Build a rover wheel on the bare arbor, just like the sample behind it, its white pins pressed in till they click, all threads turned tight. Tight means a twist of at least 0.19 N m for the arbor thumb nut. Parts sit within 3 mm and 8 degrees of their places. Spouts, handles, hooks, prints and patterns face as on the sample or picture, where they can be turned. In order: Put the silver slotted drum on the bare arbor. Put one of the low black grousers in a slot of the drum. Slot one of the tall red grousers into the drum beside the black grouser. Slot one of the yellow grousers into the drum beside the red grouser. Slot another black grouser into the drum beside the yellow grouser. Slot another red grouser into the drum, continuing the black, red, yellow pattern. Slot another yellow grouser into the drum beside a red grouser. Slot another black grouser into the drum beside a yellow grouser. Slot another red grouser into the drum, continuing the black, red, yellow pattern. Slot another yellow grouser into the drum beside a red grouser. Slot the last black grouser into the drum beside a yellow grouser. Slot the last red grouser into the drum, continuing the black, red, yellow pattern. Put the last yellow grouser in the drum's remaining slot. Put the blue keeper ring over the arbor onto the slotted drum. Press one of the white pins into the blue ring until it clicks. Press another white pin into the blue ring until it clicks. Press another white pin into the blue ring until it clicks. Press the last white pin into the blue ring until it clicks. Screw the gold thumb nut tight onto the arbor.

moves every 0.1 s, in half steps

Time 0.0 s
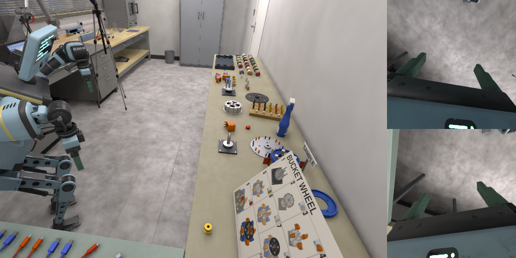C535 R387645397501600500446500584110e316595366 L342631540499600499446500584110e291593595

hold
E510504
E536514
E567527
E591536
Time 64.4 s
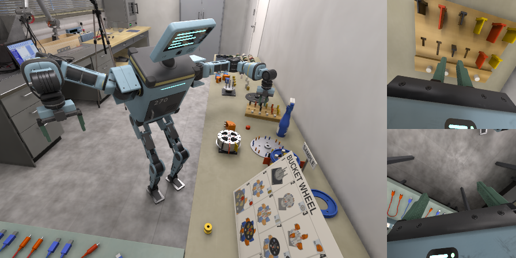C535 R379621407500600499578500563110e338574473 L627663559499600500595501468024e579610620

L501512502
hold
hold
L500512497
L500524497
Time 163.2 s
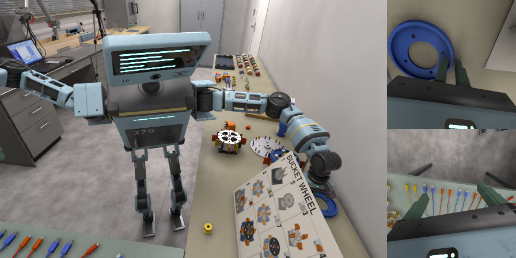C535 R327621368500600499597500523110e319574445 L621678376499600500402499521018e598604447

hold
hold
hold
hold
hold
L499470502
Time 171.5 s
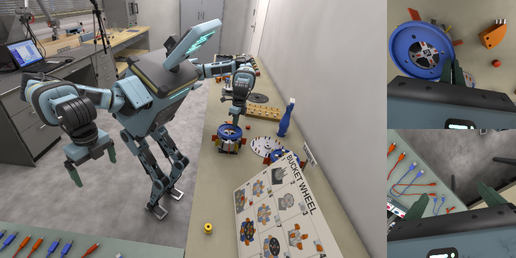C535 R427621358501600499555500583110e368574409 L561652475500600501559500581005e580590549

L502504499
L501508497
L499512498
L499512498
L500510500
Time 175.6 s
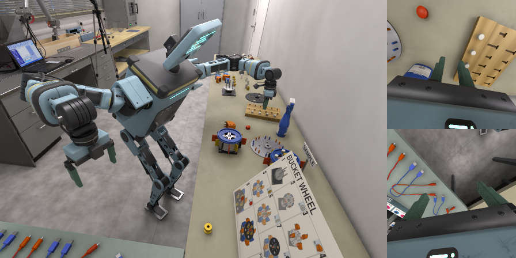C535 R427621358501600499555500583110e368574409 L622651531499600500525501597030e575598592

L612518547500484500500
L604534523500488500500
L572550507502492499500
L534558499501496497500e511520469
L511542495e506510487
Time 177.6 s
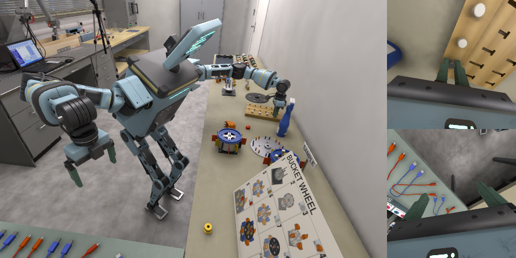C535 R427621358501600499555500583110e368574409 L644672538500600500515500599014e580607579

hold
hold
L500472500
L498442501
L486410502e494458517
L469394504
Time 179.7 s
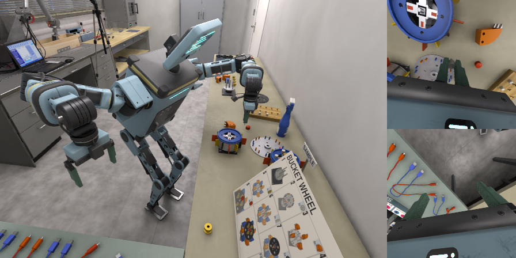C535 R427621358501600499555500583110e368574409 L574647476500600501514499599014e580589556

L428504396e484492392
L443514417
L465528450
L484526476
hold
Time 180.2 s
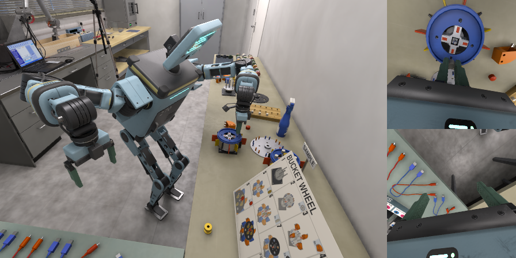C535 R427621358501600499555500583110e368574409 L563652461500600501514499599014e577590536

hold
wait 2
L500502500
L500506500
L500510500
L500510500
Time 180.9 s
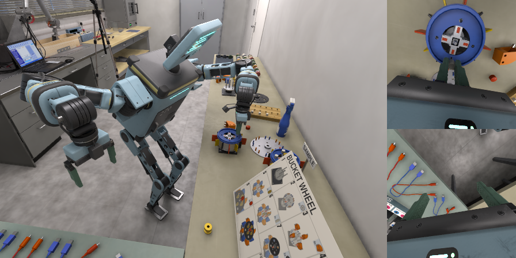C535 R427621358501600499555500583110e368574409 L563653461500600501514499599014e577591536

L500510500
L500510500
L500512500
L502512499
L500510500
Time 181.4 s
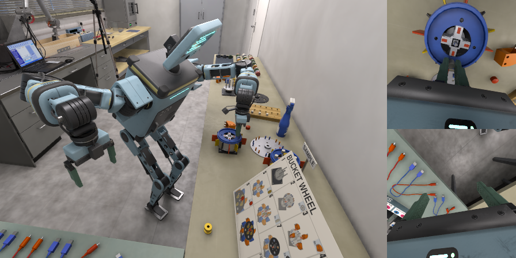C535 R427621358501600499555500583110e368574409 L563655460500600500515500599014e577592536

hold
hold
L500514500
L500520500
L500526500
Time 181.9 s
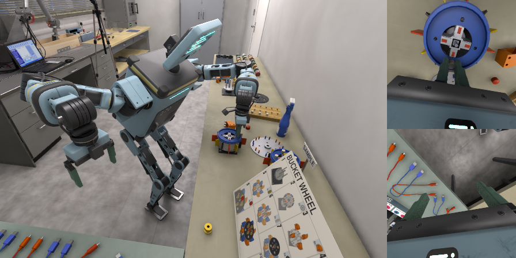C535 R427621358501600499555500583110e368574409 L563657460500600501514499599014e577593535

L500522500
L500526500
L500530500
L500530500
hold
hold
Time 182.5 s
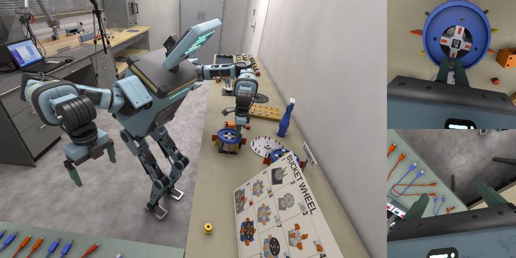C535 R426621358501600499555500583110e368574409 L563657460501600500514500599014e577593535

L500534500
L500538500
hold
hold
hold
L498516501
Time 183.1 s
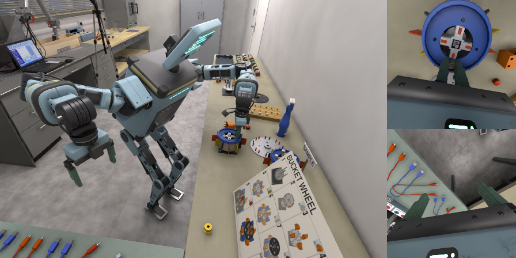C535 R427621358501600499555500583110e368574409 L563658460500600500514500599014e578594535

L498502501501500502510
L498500501501500502507e498490501
Le498490501
hold
L500500500
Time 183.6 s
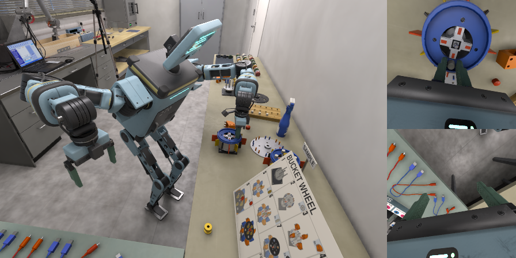C535 R427621358501600499555500583110e368574409 L563658460500600500515500599021e577593535

hold
hold
hold
L506476509
L516456524
L541462559
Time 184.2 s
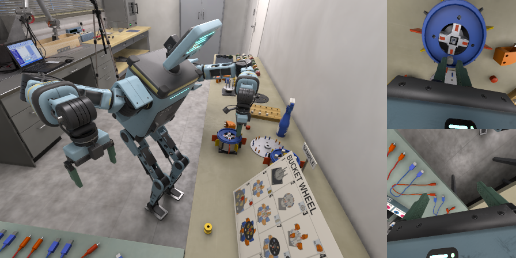C535 R427621358501600499555500583110e368574409 L564654463500600500514500599021e578591538

L564482595500500500509
L577494611e514506615
L581498614e505506619
L578500613e497512616
L576502614e490514608
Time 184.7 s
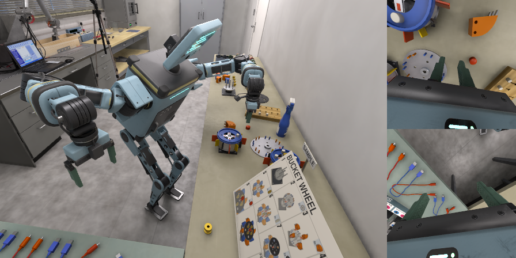C535 R427621358501600499555500583110e368574409 L584651491500600500514500599030e580592568

L578502613e483514602
L578500613e478514591
L579500615
L578500613
L578500613
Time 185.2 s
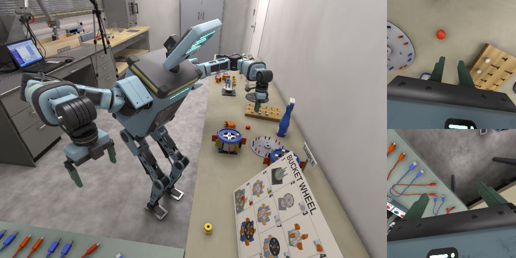C535 R427621358501600499555500583110e368574409 L605651522499600500515500599030e574597593

L577506611e474512554
L568532600
L556560581
L535572549
L514562518
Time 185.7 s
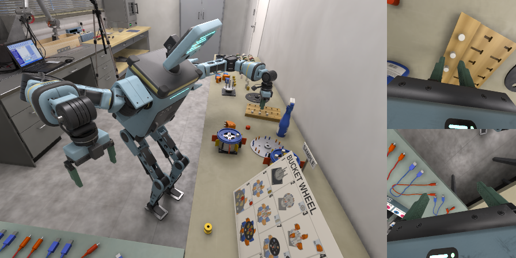C535 R427621358501600499555500583110e368574409 L621662546499600500515500599030e570603603

L503536503
hold
hold
hold
L499512498
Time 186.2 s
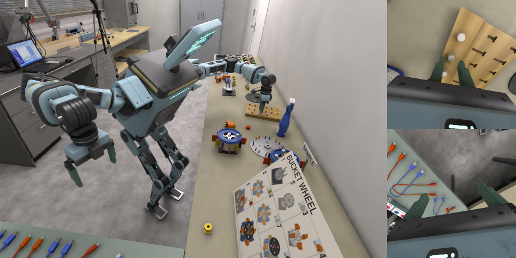C535 R427621358501600499555500583110e368574409 L622667546500600500515500599030e570604603

L499522498
L499526498
L500522500
L500514500
hold
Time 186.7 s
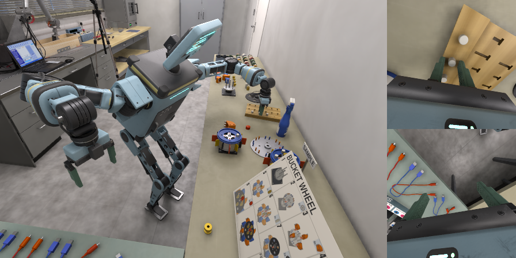C535 R427621358501600499555500583110e368574409 L622672546500600500515500599030e570606602

hold
hold
L500498500500500500470
hold
L500500500
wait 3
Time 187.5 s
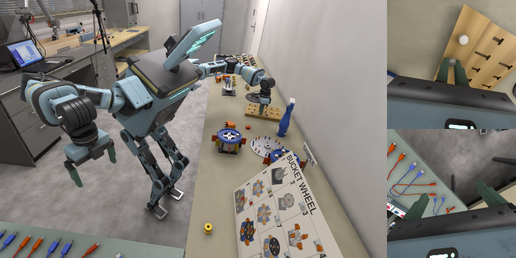C535 R427621358501600499555500583110e368574409 L622672546500600500515500599014e570606602

L500472500
L497438499e497478503
L486404486e496468500
L470390469e500464494
L444416443
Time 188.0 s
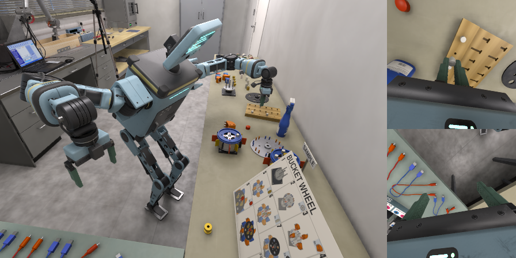C535 R427621358501600499555500583110e368574409 L617651541500600500514500599014e570600602

L423448417
L412478404
L406494400e521482455
L403502399e522476443
L405500398e523474435
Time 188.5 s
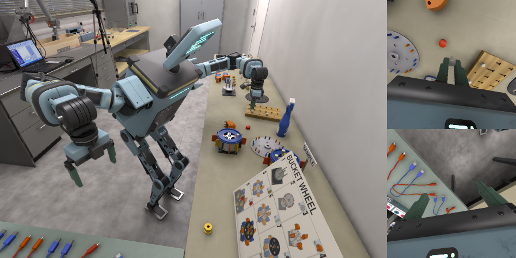C535 R427621358501600499555500583110e368574409 L592646515500600501515499599014e574594592

L405502398
L405502398
L406502400
L405500398e511476394
L403500399e503472389
